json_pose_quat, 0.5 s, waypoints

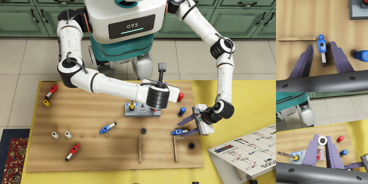R 410 38 302, -50 35 -79, 57 82 0, 18. L 567 122 66, -8 -43 -90, -99 17 1, 45. Base. Camera 766 -221 1103, -39 18 -90, 32 95 5
{"right": {"position": [0.410, 0.038, 0.302], "rotation": [0.310, -0.283, -0.902, -0.098], "gripper": 0.018}, "left": {"position": [0.567, 0.122, 0.066], "rotation": [0.175, 0.629, -0.744, 0.143], "gripper": 0.045}, "base": [0.000, 0.000, 0.000]}

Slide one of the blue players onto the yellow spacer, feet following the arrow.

{"right": {"position": [0.411, 0.037, 0.297], "rotation": [0.310, -0.284, -0.902, -0.098], "gripper": 0.000}, "left": {"position": [0.567, 0.122, 0.056], "rotation": [0.172, 0.629, -0.744, 0.143], "gripper": 0.035}}
